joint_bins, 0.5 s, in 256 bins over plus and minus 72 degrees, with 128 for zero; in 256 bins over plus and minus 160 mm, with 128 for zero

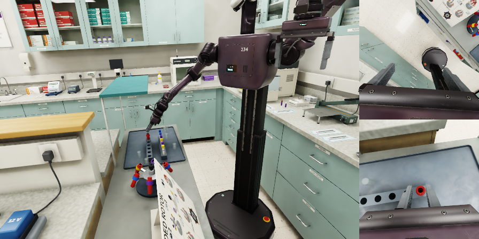R joints -44 48 17 97 -16 -35 82, 349 -569 113, 44 -38 -82, -65 -76 0, 30. L joints -8 144 20 100 -84 54 117, 420 352 609, 0 0 -100, 0 -100 0, 110. Torso joints 940. Base. Camera 1098 518 684, -66 -66 -36, -70 72 -5

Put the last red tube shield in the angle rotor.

128 128 128 127 128 129 128 69 128 128 128 128 128 128 128 255 128 128 128 128
